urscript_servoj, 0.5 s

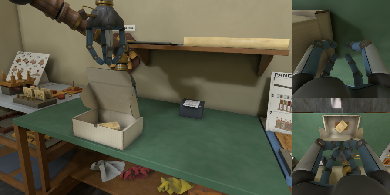R joints 23 75 -81 100 73 -101 30, 669 2 306, 6 -1 -100, 72 69 4, 27, tips 0 -23 179, 24 0 179, 0 24 179, -23 0 180. L joints 5 80 -120 44 119 -66 -104, 791 8 68, -18 -13 -98, 70 68 -22, 44, tips 0 32 179, 31 0 179, 0 -32 179, -32 0 179. Torso joints 413. Base. Camera 94 -394 360, 89 36 -27, 39 -92 4
servoj([0.4070, 1.3044, -1.4073, 1.7449, 1.2665, -1.7633, 0.5159]) # right
rq_move(220) # right
set_thumb([0.000, -0.023, 0.179]) # right
set_index([0.024, 0.000, 0.179]) # right
set_middle([0.000, 0.024, 0.179]) # right
set_ring([-0.023, 0.000, 0.180]) # right
servoj([0.0829, 1.3958, -2.1000, 0.7641, 2.0767, -1.1473, -1.8232]) # left
rq_move(198) # left
set_thumb([0.000, 0.032, 0.179]) # left
set_index([0.031, 0.000, 0.179]) # left
set_middle([0.000, -0.032, 0.179]) # left
set_ring([-0.032, 0.000, 0.179]) # left
set_torso([0.413])
set_base([0.000, 0.000, 0.0000])

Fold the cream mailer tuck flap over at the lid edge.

servoj([0.4246, 1.2807, -1.4433, 1.7809, 1.2369, -1.7368, 0.5414]) # right
rq_move(254) # right
set_thumb([0.000, -0.009, 0.175]) # right
set_index([0.006, 0.000, 0.173]) # right
set_middle([0.000, 0.006, 0.173]) # right
set_ring([-0.005, 0.000, 0.173]) # right
servoj([0.0922, 1.4006, -2.1054, 0.7911, 2.0713, -1.1356, -1.7948]) # left
set_index([0.032, 0.000, 0.179]) # left
set_middle([0.000, -0.031, 0.179]) # left
set_torso([0.414])
